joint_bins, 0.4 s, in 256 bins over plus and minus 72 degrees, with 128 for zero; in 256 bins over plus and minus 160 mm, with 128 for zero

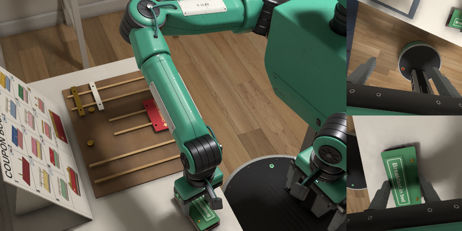R joints 105 8 -109 96 -77 73 -6, 524 59 34, 1 -1 -100, 100 -3 1, 57. L joints 110 63 -79 127 -64 107 -111, 400 279 233, 0 0 -100, 0 -100 0, 110. Torso joints 554. Base. Camera 905 539 1059, -36 -56 -75, -84 54 0

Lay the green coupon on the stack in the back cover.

128 128 128 127 129 129 128 155 128 128 128 128 128 128 128 255 128 128 128 128
